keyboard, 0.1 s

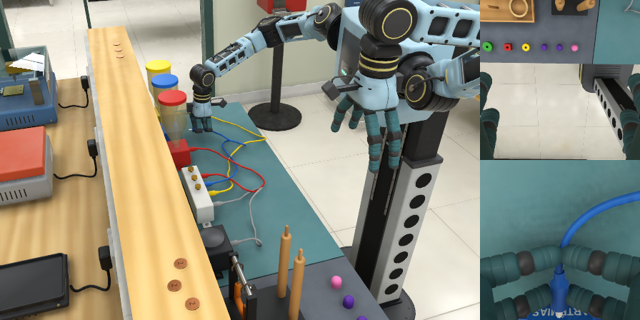R -136 875 1422, -7 100 -3, 31 -1 -95, 0, tips 19 -5 108, 19 7 109, -19 11 108, -19 -13 108. L 218 433 676, 0 100 0, -32 0 95, 112, tips 19 66 131, 19 -66 131, -19 -66 131, -19 66 131. Base. Camera 1690, 0 57 82, 100 -1 0

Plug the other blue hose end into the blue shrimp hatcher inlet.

-
